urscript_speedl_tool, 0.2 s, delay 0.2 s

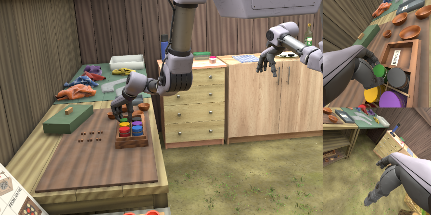R 478 356 1541, 0 100 0, -32 0 95, 96, tips 15 -12 123, 26 105 124, 5 106 125, -16 106 122, -40 102 103. L -194 515 1418, 0 100 2, 77 2 -64, 36, tips 14 -20 124, 23 -71 125, 5 -70 124, -12 -43 55, -28 -40 51. Base. Camera 600, -2 31 95, 100 5 0

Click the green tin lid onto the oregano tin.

speedl(in_tool([0.000, 0.000, 0.000, 0.00, 0.00, 0.00]), a=5) # right
rq_move(0) # right
set_thumb([0.000, 0.000, 0.000]) # right
set_index([0.000, 0.000, 0.000]) # right
set_middle([0.000, 0.000, 0.000]) # right
set_ring([0.000, 0.000, 0.000]) # right
set_little([0.000, 0.000, 0.000]) # right
speedl(in_tool([0.004, -0.007, -0.020, 0.04, 0.02, 0.00]), a=5) # left
rq_move(199) # left
set_thumb([-0.009, 0.043, 0.033]) # left
set_index([0.005, -0.022, 0.010]) # left
set_middle([0.000, -0.023, 0.010]) # left
set_ring([0.000, 0.000, 0.000]) # left
set_little([0.000, 0.000, 0.000]) # left
set_base([0.000, 0.000, 0.00])
